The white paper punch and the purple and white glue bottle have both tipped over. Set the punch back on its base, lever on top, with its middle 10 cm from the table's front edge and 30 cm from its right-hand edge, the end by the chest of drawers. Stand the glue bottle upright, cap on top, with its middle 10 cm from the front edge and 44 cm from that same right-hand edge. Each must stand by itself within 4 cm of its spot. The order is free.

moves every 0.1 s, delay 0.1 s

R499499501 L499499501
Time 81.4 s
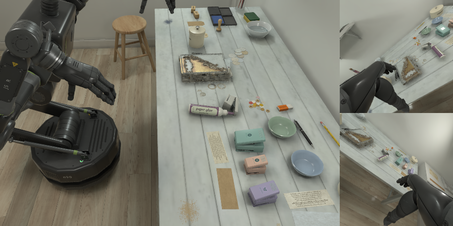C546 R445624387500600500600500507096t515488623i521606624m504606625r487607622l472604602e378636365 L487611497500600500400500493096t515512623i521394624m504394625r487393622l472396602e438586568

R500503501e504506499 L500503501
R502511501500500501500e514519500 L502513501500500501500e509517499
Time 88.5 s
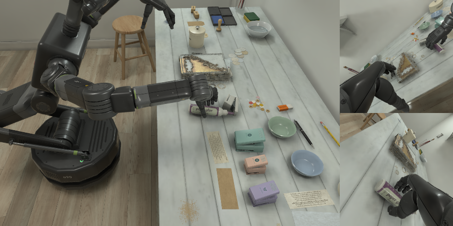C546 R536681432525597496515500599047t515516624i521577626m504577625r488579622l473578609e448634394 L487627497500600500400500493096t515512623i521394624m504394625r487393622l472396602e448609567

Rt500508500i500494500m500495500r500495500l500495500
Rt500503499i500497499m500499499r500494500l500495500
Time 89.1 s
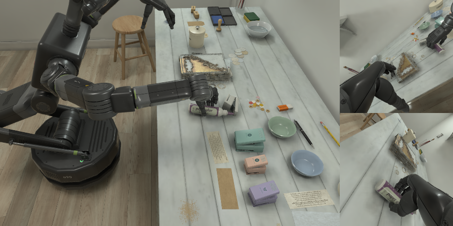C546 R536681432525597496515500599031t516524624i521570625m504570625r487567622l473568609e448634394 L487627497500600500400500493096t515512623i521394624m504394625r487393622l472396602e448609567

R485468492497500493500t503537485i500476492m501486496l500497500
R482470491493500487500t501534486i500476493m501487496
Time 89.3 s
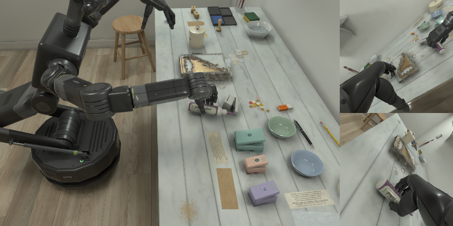C546 R534676431526596496515500599030t517525624i520570625m503570625r487566622l473568609e446633393 L487627497500600500400500493096t515512623i521394624m504394625r487393622l472396602e448609567

R481475490491501482500t500532488i500478494m501489497r501495499
R480477489491501481500t499528490i499482495m500490497r501496499
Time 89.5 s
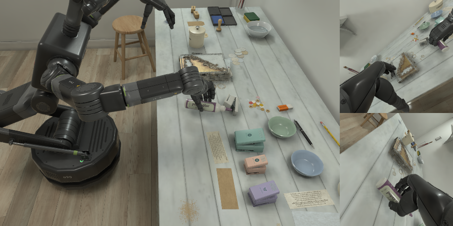C546 R531670429534594492515503599030t518525624i521570625m504569625r487565622l472565609e440630389 L487627497500600500400500493096t515512623i521394624m504394625r487393622l472396602e448609567

R480480487492500482500t498525492i499484496m500492497r501497499
R479482486492499482500t497520494i499487496m500493497
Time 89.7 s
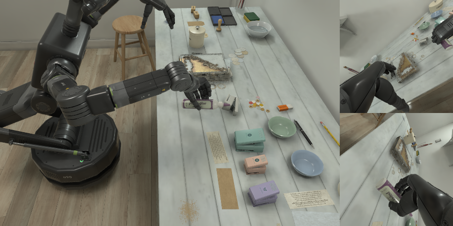C546 R528666426546588486517507598030t517524624i521570626m504569626r487565622l472565609e432630383 L487627497500600500400500493096t515512623i521394624m504394625r487393622l472396602e448609567

R479485486492499482500t497517495i500488497m501494498
R479487486492499481500t497516496i500489497r500498499
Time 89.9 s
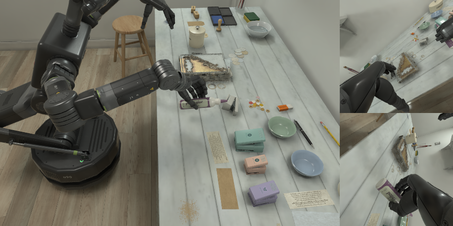C546 R524662423557580482517510598031t517524624i521570626m504569625r488566622l472565609e425631378 L487627497500600500400500493096t515512623i521394624m504394625r487393622l472396602e448609567

R479490485493500481500t498518495i500489497
R479492485493499481500t499523494i500487497m500493498
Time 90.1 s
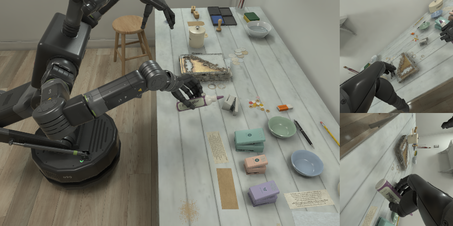C546 R521659419567571478518513597031t516523624i521569625m504569625r488566622l472565609e418635374 L487627497500600500400500493096t515512623i521394624m504394625r487393622l472396602e448609567

R481494486494499481500t500527492i500486496m500492497
R481496486495499481500t500529491i499484496m500491497r500497499
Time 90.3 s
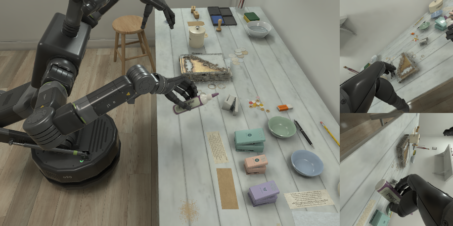C546 R517658416576560475520515597031t515523624i521569625m504569625r487566621l472565609e411641370 L487627497500600500400500493096t515512623i521394624m504394625r487393622l472396602e448609567

R482499486495499480500
R484501486496499480500t500528491
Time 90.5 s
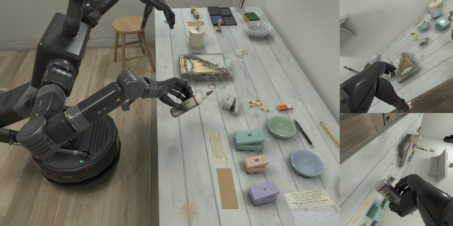C546 R514657413584548474521515596031t515523624i521569625m504569625r487567622l472565609e405650367 L487627497500600500400500493096t515512623i521394624m504394625r487393622l472396602e448609567

R486503488497499480500t500527491e471541498
R488506489497499480500t500525492i500485496m500492497e471538501
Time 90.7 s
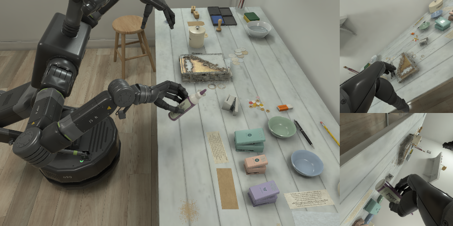C546 R511656410590535473523515596031t515523624i520569626m504569625r487566621l472565609e399659366 L487627497500600500400500493096t515512623i521394624m504394625r487393622l472396602e448609567

R491508492498499480500t500524493i500486496e474535504
R494512494498500480500t500523493e477533505
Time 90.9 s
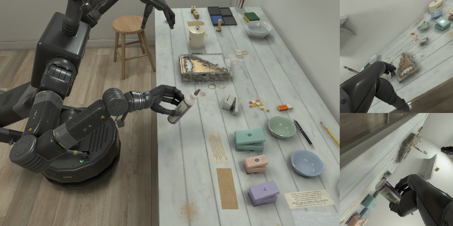C546 R509657407594521474524513596031t515523624i520569626m504569625r487566621l472565609e393667366 L487626497500600500400500493096t515512623i521394624m504394625r487393622l472396602e448608568

R499511497499500479500t499522494i500487497m501493498
R501515500500500480500
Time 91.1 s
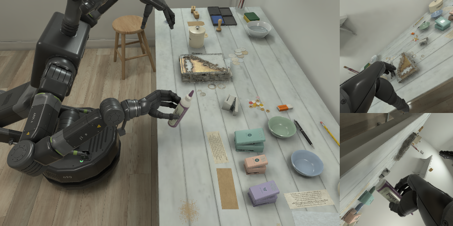C546 R508659406596507474526510596031t515523624i521569626m504569625r487566621l472565609e388674367 L487627497500600500400500493096t515512623i521394624m504394625r487393622l472396602e448609568

R504514503501501480500
R506515506500501482500t499521495i500488497r501498500
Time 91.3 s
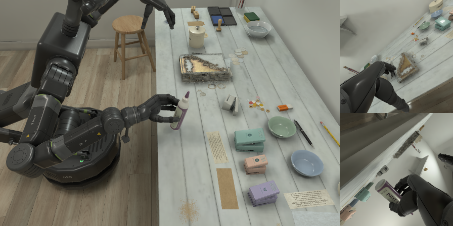C546 R508662405596494473527506596031t515523624i521569626m504569625r487566621l472565609e385679368 L487627497500600500400500493096t515512623i521394624m504394625r487393622l472396602e448609567

R509514510500500487500
R511514511500500492500t500520495i499489497
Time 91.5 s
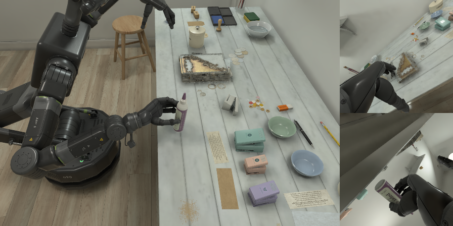C546 R510664406594482472528502596031t515523624i521569626m504569625r487567622l472565609e386687371 L487627497500600500400500493096t515512623i521394624m504394625r487393622l472396602e448609567

R507507509500500496500m500494498r500497499
R502502504t500519495
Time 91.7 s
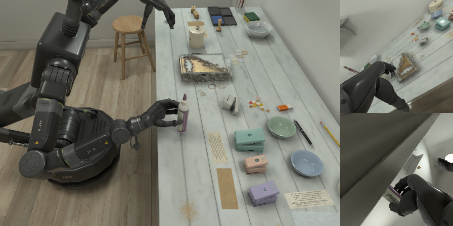C546 R512667408593476472529500596031t514523624i522568626m504569626r488567622l472565609e388694373 L487627497500600500400500493096t515512623i521394624m504394625r487393622l472396602e448609567

hold
R499499501t500521495
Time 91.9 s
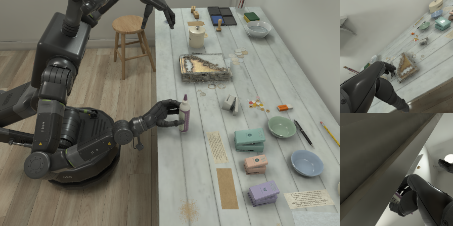C546 R513668409593474472529500596031t515523624i521569626m504569625r488567622l472565609e389696374 L487627497500600500400500493096t515512623i521394624m504394625r487393622l472396602e448609567

hold
hold
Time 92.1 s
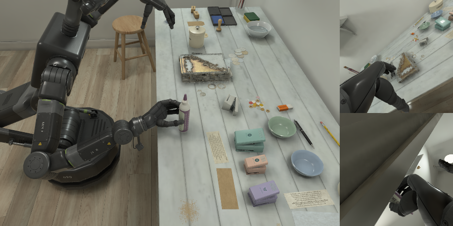C546 R513668409593475472529500596031t515523624i521569626m504569625r488567622l472565609e389696374 L487627497500600500400500493096t515512623i521394624m504394625r487393622l472396602e448609567

R499499501
R499501501
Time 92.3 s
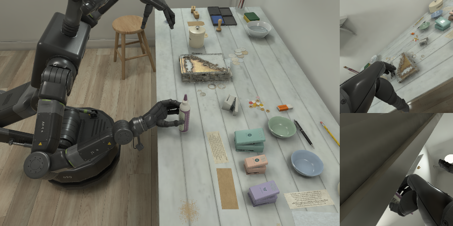C546 R513668409593475472529500596031t515523624i521569626m504569625r488567622l472565609e389696374 L487627497500600500400500493096t515512623i521394624m504394625r487393622l472396602e448609567

R499503501
R499505500
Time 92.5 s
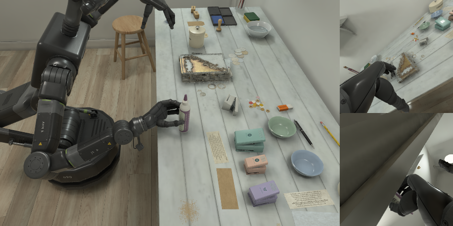C546 R513669409593475472529500596031t515523625i521569626m504569625r488567622l472565609e389696374 L487627497500600500400500493096t515512623i521394624m504394625r487393622l472396602e448609567

R499504500
R499504501
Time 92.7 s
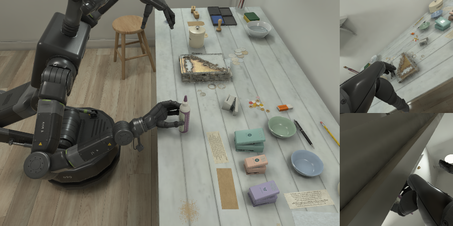C546 R513670409593475472529500596031t515523625i521569626m504569625r488567622l472565609e389696375 L487627497500600500400500493096t515512623i521394624m504394625r487393622l472396602e448609567

R499505501
R499498500t502520495
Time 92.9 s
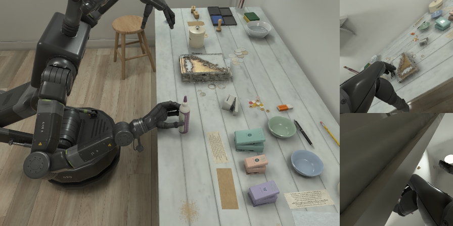C546 R513671409593474472529500596031t514523624i521569626m504569626r487567622l472565609e389696375 L487627497500600500400500493096t515512623i521394624m504394625r487393622l472396602e448609567

hold
hold
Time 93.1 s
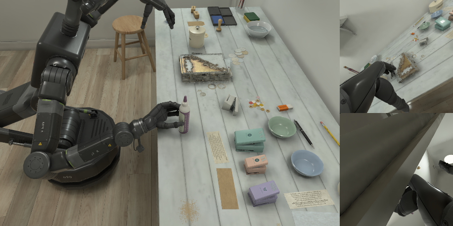C546 R513671409593474472529500596031t513523624i520569626m504569626r487567622l472565609e389696375 L487627497500600500400500493096t515512623i521394624m504394625r487393622l472396602e448609567

R499498501
hold
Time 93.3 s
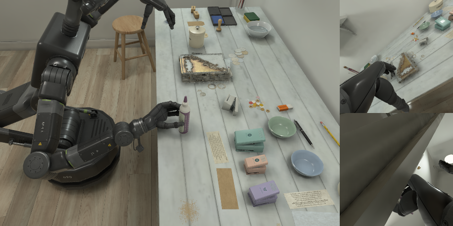C546 R513670409593475472529500596031t514523625i520569626m504569625r487567622l472565609e389696375 L487627497500600500400500493096t515512623i521394624m504394625r487393622l472396602e448609567

hold
R499499501t501512498i500494499m500496499r500499500
R499499501500500499500t500501500i500499500m500499500r500499500
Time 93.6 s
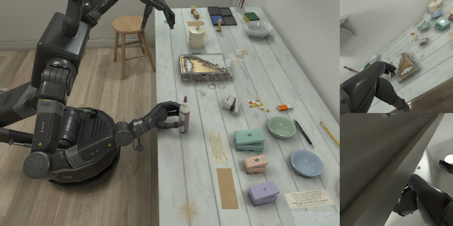C546 R513670409593475472529500596031t514523625i521568626m504569625r488567622l472565609e389696375 L487627497500600500400500493096t515512623i521394624m504394625r487393622l472396602e448609567

Rt500499500i500501500m500501500r500501500l500501500
Rt500499500i500502500m500502500r500502500l500502500
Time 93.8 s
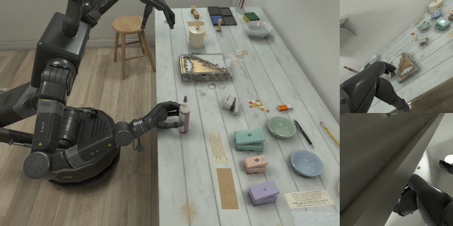C546 R513671409593474472529500596032t514522625i521569626m504569626r487567622l472565609e389696375 L487627497500600500400500493096t515512623i521394624m504394625r487393622l472396602e448609567

Rt500499500i500502500m500503500r500503500l500503500
Rt500498500i500503500m500503500r500503500l500504500
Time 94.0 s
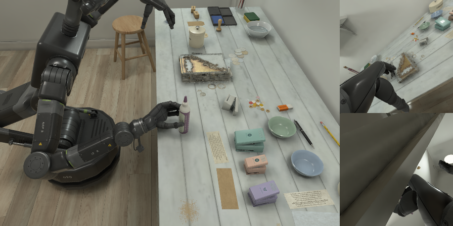C546 R513671409593474472529500596035t514520625i521570626m504570626r487568622l472565609e389697375 L487627497500600500400500493096t515512623i521394624m504394625r487393622l472396602e448609567

Rt501493500i500508500m500507500r500510500l500512500
Rt501489500i500512500m500512500r500513500l500515500
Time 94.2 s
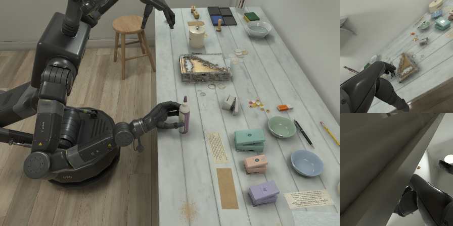C546 R513671409593474472529500596037t514520625i521571626m504572626r487570622l472568609e389697375 L487627497500600500400500493096t515512623i521394624m504394625r487393622l472396602e448609567

Rt501498500i500503500m500503500r500505500l500508500
Rt500497499i500504499m500504499r500505500l500508500
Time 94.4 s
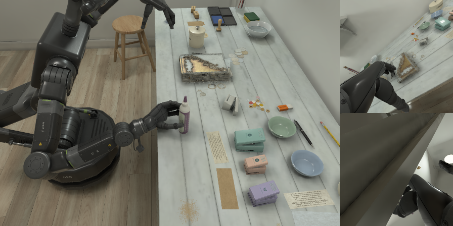C546 R513671409593474472529500596048t514514625i521578626m504578626r487577622l472577609e389696375 L487627497500600500400500493096t515512623i521394624m504394625r487393622l472396602e448609567

Rt500494499i500507499m500507499r500508500l500510500
Rt500487500i500514500m500514500r500514500l501511499
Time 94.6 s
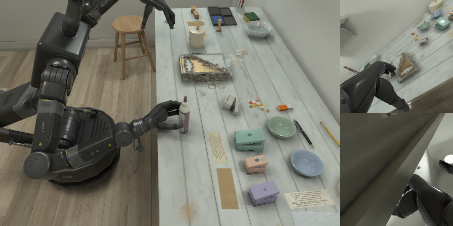C546 R513671409593474472529500596051t515514625i521579626m504579626r487579622l472580609e389696375 L487627497500600500400500493096t515512623i521394624m504394625r487393622l472396602e448609567

Rt500483500i500516500m500517500r500517500l501510497
Rt500482499i500517499m500518500r500514499l500512494
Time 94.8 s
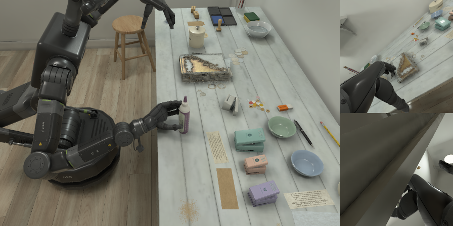C546 R513671409593474472529500596064t515507624i521587625m504587625r487587622l472590609e389696375 L487627497500600500400500493096t515512623i521394624m504394625r487393622l472396602e448609567

Rt500486499i500513499m500514500r500513500
Rr500509500l499509496
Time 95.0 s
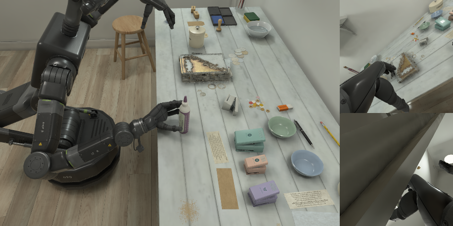C546 R513671409593474472529500596087t515496624i521597625m504598625r487597622l473593608e389696375 L487627497500600500400500493096t515512623i521394624m504394625r487393622l472396602e448609567

Ri500503500r500506500l499506497
Rl499506497
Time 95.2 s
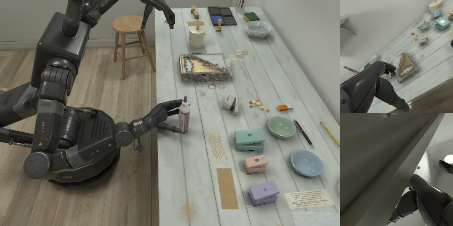C546 R513671409593474472529500596096t515488623i521605624m504606626r487605622l473599605e389696375 L487627497500600500400500493096t515512623i521394624m504394625r487393622l472396602e448609567

R497498502
R493498503
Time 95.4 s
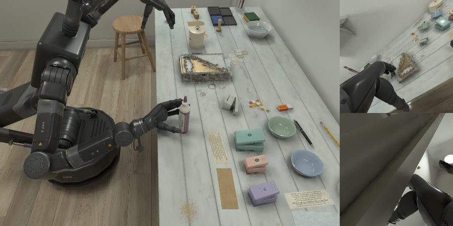C546 R513671409593474472529500596096t515488623i521605625m504606626r487607622l472601604e389696375 L487627497500600500400500493096t515512623i521394624m504394625r487393622l472396602e448609567

R488498504
R484497505
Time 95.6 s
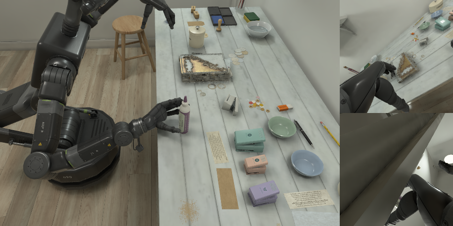C546 R512671410593474472529500596096t515488623i521604625m504606626r487607622l472604602e388697375 L487627497500600500400500493096t515512623i521394624m504394625r487393622l472396602e448609567

R480496507
R474495508
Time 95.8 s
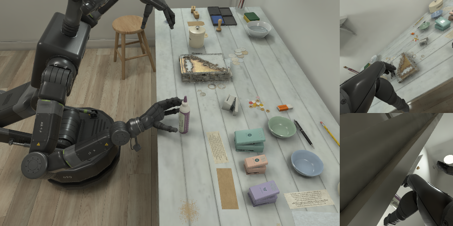C546 R509670410593474472529500596096t515488623i521604625m504606626r487607622l472604602e385698376 L487627497500600500400500493096t515512623i521394624m504394625r487393622l472396602e448609567

R474493517502500500500
R480487530504501499500
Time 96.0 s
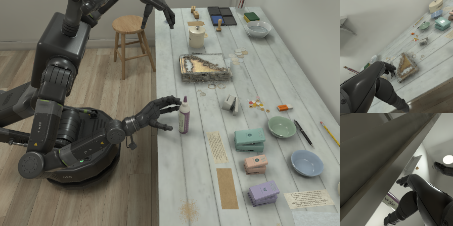C546 R504670412593474472529500596096t515488623i521604625m504606626r487607622l472604602e381699377 L487627497500600500400500493096t515512623i521394624m504394625r487393622l472396602e448609567

R490481543507501499500
R499478550509501499500e552562554
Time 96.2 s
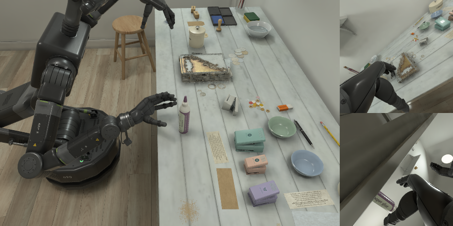C546 R500668417592475471529497596096t515488623i521604625m504606626r487607622l472604602e380706381 L487627497500600500400500493096t515512623i521394624m504394625r487393622l472396602e448609567

R510477549511500503500e568547553
R519478543512500508500e578525546
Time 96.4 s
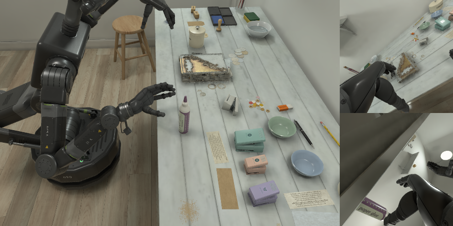C546 R499664426592476469530491595096t515488623i521604625m504606626r487607622l472604602e390719392 L487627497500600500400500493096t515512623i521394624m504394625r487393622l472396602e448609567

R525481533512500513500e578503532
R527487522510500516500e569489519
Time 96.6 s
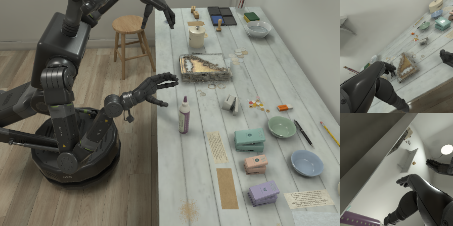C546 R503660435593483467531485594096t515488623i521604625m504606626r487607622l472604602e405726403 L487627497500600500400500493096t515512623i521394624m504394625r487393622l472396602e448609567

R528491513509499518500e560479510
R527494508507499519500e552474506
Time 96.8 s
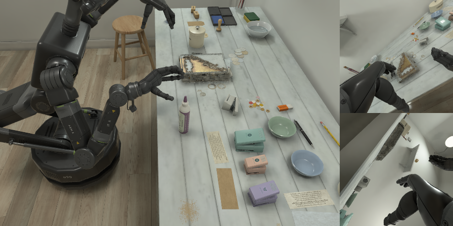C546 R508658440594496466533481592096t515488623i521604625m504606626r487607622l472604602e420724408 L487627497500600500400500493096t515512623i521394624m504394625r487393622l472396602e448609567

R525495505506500519500
R525496504506501520500
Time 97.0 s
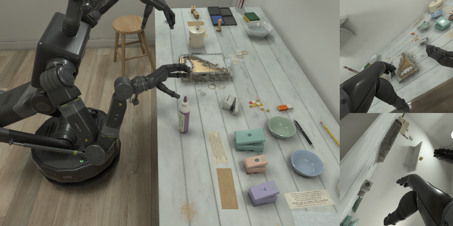C546 R514657442594510466535481592096t515488623i521604625m504606626r487607622l472604602e430719409 L487627497500600500400500493096t515512623i521394624m504394625r487393622l472396602e448609567

R525497503506501519500
R524498502505501519500
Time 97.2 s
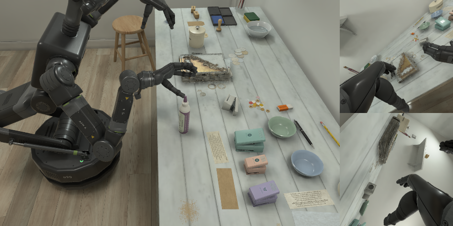C546 R519657443591524466538483591096t515488623i521604625m504606626r487607622l472604602e439713410 L487627497500600500400500493096t515512623i521394624m504394625r487393622l472396602e448609567

R524498501505501519500
R524498500505501519500
